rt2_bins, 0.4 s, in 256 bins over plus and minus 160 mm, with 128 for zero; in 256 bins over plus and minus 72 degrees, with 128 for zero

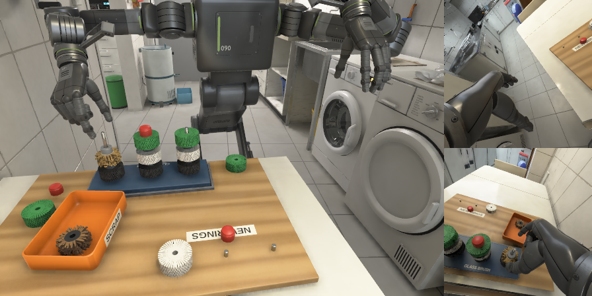R 454 -411 180, 8 33 -94, 97 -23 0, 48, tips 15 3 124, 15 89 125, 6 44 74, -10 41 66, -21 39 59. L 481 183 259, 0 0 -100, -100 0 0, 96, tips 15 12 123, 21 -106 124, 4 -106 125, -13 -107 122, -28 -104 102. Base. Camera 1025 -252 421, -85 18 -49, 20 98 1

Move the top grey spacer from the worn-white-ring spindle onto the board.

0 128 128 117 128 128 128 156 128 136 128 128 121 128 128 128 128 128 128 128 128 128 128 128 128 128 128 128 128 0 128 128 128 128 128 128 128 128 128 128 128 128 128 128 128 128 128 128
